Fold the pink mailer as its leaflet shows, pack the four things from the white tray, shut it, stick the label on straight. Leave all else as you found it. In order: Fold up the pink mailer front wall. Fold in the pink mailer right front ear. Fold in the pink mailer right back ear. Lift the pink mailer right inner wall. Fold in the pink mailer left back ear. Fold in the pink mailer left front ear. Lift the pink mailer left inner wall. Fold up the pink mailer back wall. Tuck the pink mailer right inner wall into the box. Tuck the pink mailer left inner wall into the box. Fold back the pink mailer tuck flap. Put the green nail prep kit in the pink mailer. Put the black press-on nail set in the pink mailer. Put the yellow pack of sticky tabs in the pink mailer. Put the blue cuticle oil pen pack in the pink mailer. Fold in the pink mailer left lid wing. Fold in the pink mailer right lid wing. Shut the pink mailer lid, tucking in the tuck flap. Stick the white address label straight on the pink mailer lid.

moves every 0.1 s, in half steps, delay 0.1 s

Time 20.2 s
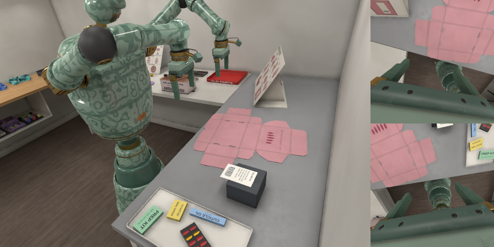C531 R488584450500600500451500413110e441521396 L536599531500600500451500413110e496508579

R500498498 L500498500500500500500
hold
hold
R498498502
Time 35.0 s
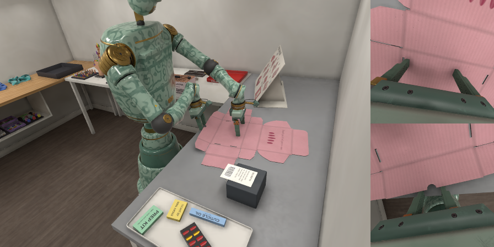C531 R505660503519598491459499409041e461613444 L552664491508600496458500409110e526599561

R532462487499500496500
R538464484499494496500
R542470479499460496500
R542476477499420496500
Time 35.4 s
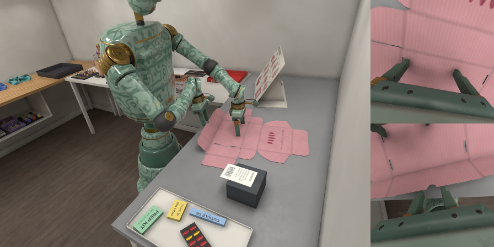C531 R511652500523597493470500404041e465609441 L552664491509600496459500409110e526599561

R541488472500402490500
R538500470504398484500
R536510467505398479500
R530512468505404477487
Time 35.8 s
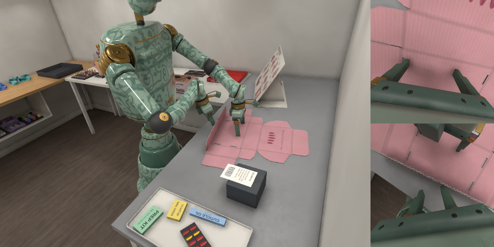C531 R518651495530595512534501406041e462604431 L552664491508600496459500409110e526599561

R501502476494426480500
R471490485482448482479
R450492478471458481500
R435500463470460479489
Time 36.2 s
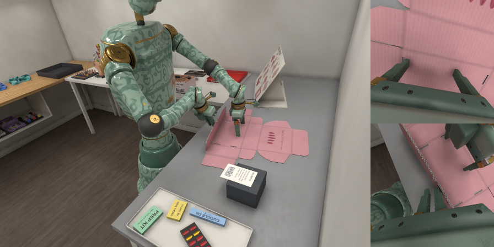C531 R514651490536591520578482439011e453599419 L552664491508600496459500409110e526599561

R419514443473464482500
R411524431480470487500
R433522432491482494500
R461516438
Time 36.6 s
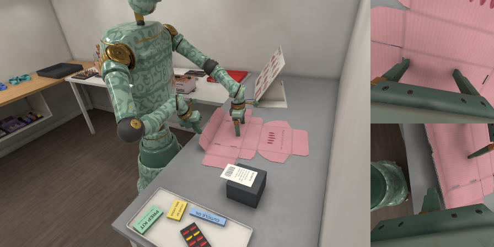C531 R498654478542589515585466460000e439596410 L552664491508600496459500409110e526599561

R474514441
R479512446
R488508464
hold
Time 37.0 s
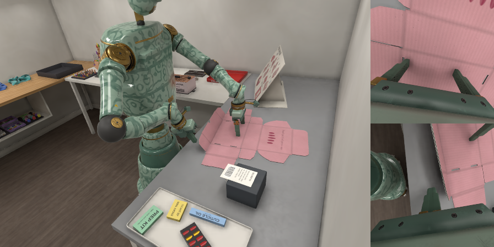C531 R493657466542589515586466461000e427589403 L552664491508600496459500409110e526599561

hold
hold
hold
hold
R514504493
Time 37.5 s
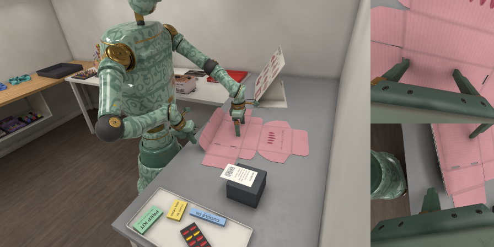C531 R493657465542589515586466461000e425588403 L552664491508600496459500409110e526599561

R526504483500498500500
R543492473502496498500
R557480466506496499500
R569474477513496505500
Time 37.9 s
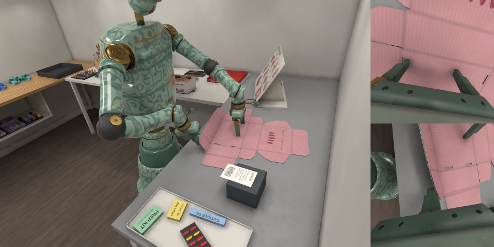C531 R501655460542589518586467462000e428585401 L552664491508600496459500409110e526599561

R576476499518496512500
R574480527521498517500
R563486549523498517500
R541496563521498515500e566506525
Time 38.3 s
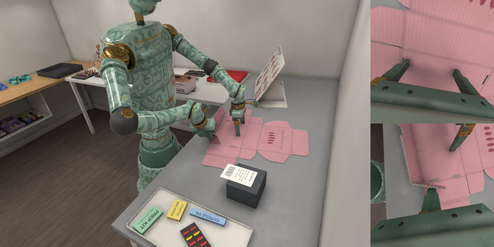C531 R515651463533589531590480461000e439583403 L552664491508600496459500409110e526599561

R520506566518500512500
R500514562513500507500
R491516547508500500500
R505500495500500500500
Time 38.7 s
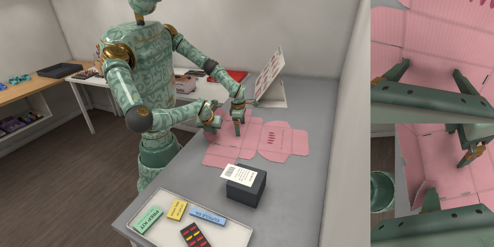C531 R518653477527587542591491460000e450587409 L552664491508600496459500409110e526599561

R524484440490500506513
R535482401480502516500
R538488386472502524520
R548500386469502528500
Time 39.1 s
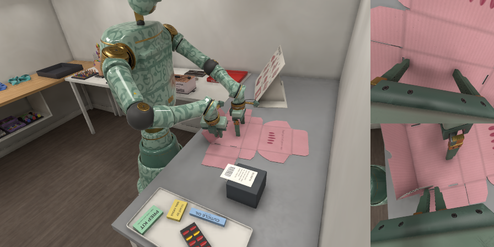C531 R524650459517594530591496460020e455580407 L552664491508600496459500409110e526599561

R559512392468502524500
R568522400467500519500
R570528409468500515500
R559536431475500509500
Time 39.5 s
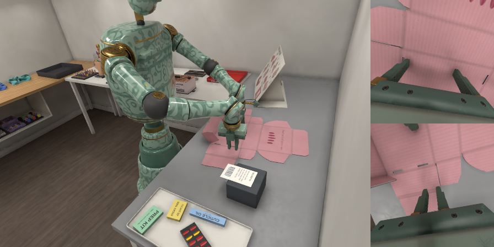C531 R538655437502600508591501460020e470578417 L552664491508600496459500409110e526599561

R542542452483500504503
R522540474
R508532492496500501500
R500528498
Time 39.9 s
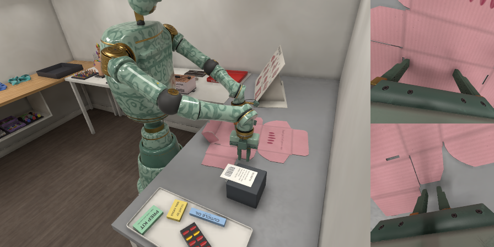C531 R544663431499600501591501459023e477582426 L552664491508600496459500409110e526599561

R500522500
R500512500
hold
hold
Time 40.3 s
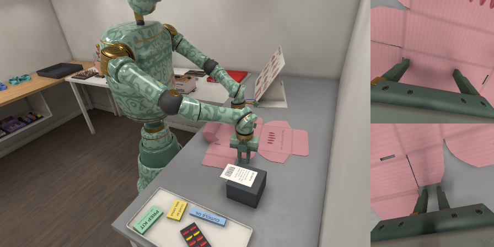C531 R544664431500600500591500459023e477583427 L552664491509600496459500409110e526599561

R501504506500496502500
R504500511502492502500
R508500518502492502500
R509498516500494500500
R504498509497496493500
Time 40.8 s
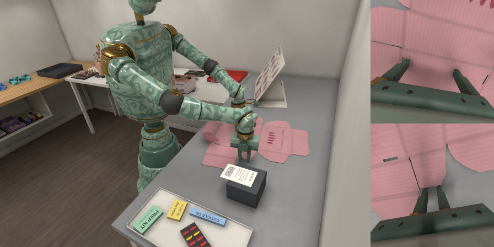C531 R545664433499600500593501463023e478583428 L552664491508600496459500409110e526599561

R505498507497498487500
R505496507495500485500
R504496509495502485500e481490473
R502498509498510489500e491490484
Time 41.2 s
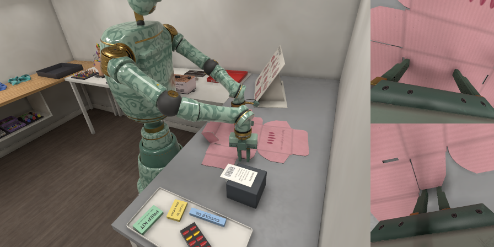C531 R545664433506600496593493464023e475583424 L552664491508600496459500409110e526599561

R502498509502518498500
R502498509509514514500
R504496509516508528500
R506494510518504531500
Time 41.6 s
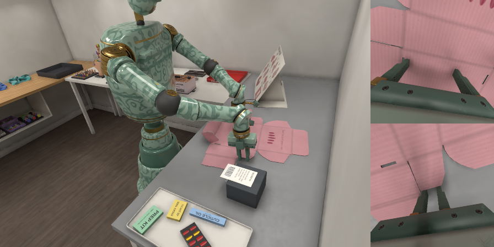C531 R545664433502600497589497455023e479582428 L552664491508600496459500409109e526599561

R506492510515500524500
R504496509510490512500
R506500510506482499500
R506502510515488481500
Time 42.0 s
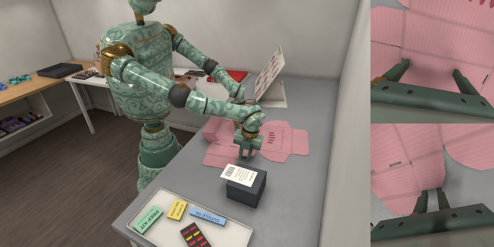C531 R545662434487599505590514458023e485582438 L552664491508600496459500409110e526599561

R505500513526500465500
R505492515532508466500
R506484518534508475500
R509474525535504481500
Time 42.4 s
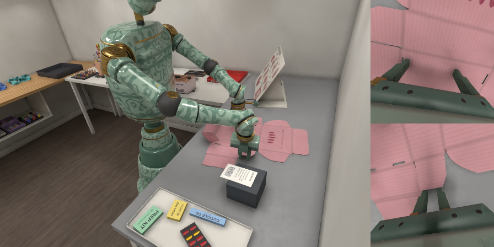C531 R545662434506598519592502461023e474584424 L552664491508600496459500409110e526599561

R513468532532500485500
R522464550521500490500
R527466561509500496500e513488505
R532478569504500499500
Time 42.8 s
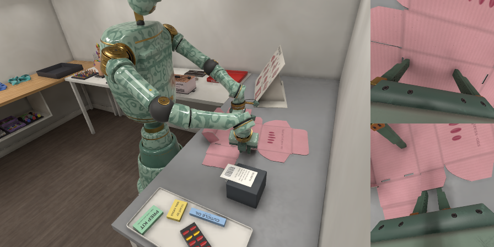C531 R549654443517590539592500460023e470584420 L552664491508600496459500409110e526599561

R532496569
R529514562493500503500
R525528553484500507500
R520538539477500509500
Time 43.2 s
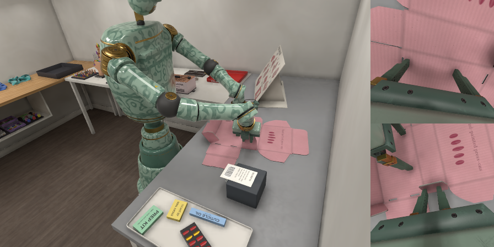C531 R554653455516591538592500460023e476584426 L552664491508600496459500409110e526599561

R515540526473500510500
R508524512480502508500
R500504500493502503500
R489474475507500497500
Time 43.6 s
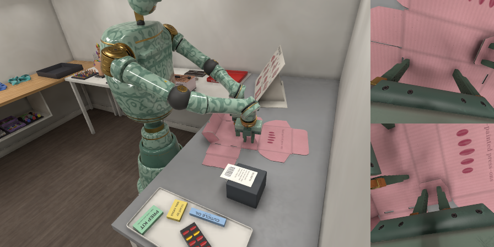C531 R557661462510597523592500460023e484584439 L552664491508600496459500409110e526599561

R478450450513500495500
R460448430504500499500e452470413
R443460417493500505500e449466419
R429478414484500509500e446468428
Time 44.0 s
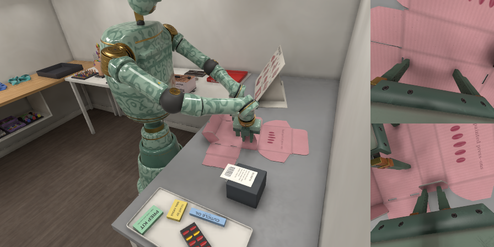C531 R552652452512596526591500459023e477580425 L552664491508600496459500409110e526599561

R416494416477498511500
R404506425477498511500
R395516437479500512500
R398522444481500510500
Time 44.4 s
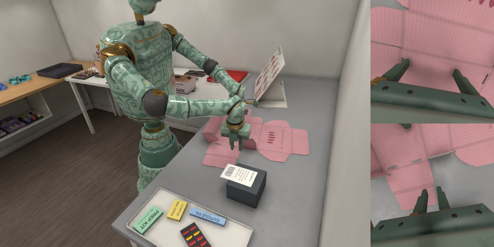C531 R534650435506599511592499460023e464575411 L552664491508600496459500409110e526599561

R405528450484500509500
R425538461
R451544473497500503500
R476540486
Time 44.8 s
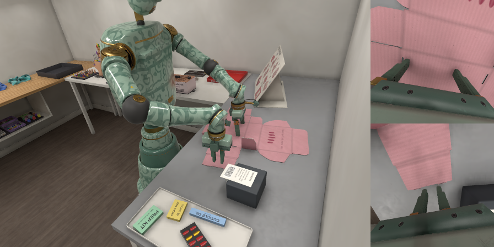C531 R513658424501600500591499460023e449575403 L552664491508600496459500409110e526599561

R493532494
R500526500
R500520500
hold
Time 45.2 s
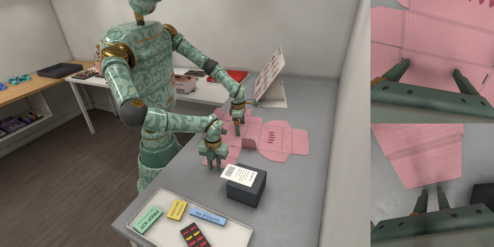C531 R512664423500600500591500460023e449578404 L552664491508600496459500409110e526599561

R500506500
hold
hold
R506502501502494502500
R511500505502488502500
